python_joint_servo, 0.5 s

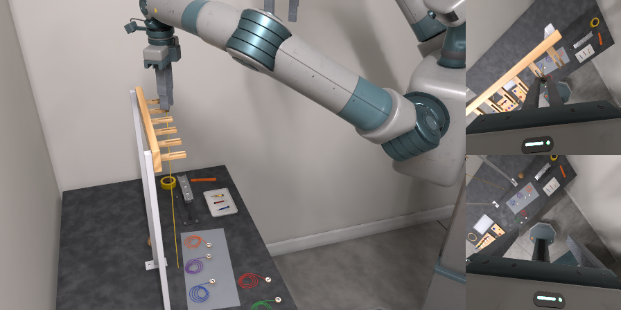R joints 141 3 -106 70 -38 98 -117, 521 57 821, 0 0 -100, 0 -100 0, 128. L joints -44 142 42 71 127 -89 39, 667 409 666, 0 1 -100, 36 -93 -1, 19. Torso joints 884. Camera -90 1198 1177, 48 -70 -53, -83 -56 0
right.servo_j([2.467, 0.052, -1.856, 1.219, -0.666, 1.711, -2.043])
right.gripper.move(0.128)
left.servo_j([-0.768, 2.484, 0.740, 1.245, 2.216, -1.551, 0.679])
left.gripper.move(0.019)
torso.move(0.884)

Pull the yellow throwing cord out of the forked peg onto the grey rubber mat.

right.servo_j([2.468, 0.052, -1.856, 1.222, -0.666, 1.708, -2.041])
left.servo_j([-0.639, 2.343, 0.778, 1.571, 2.160, -1.555, 0.876])
left.gripper.move(0.011)
torso.move(0.885)
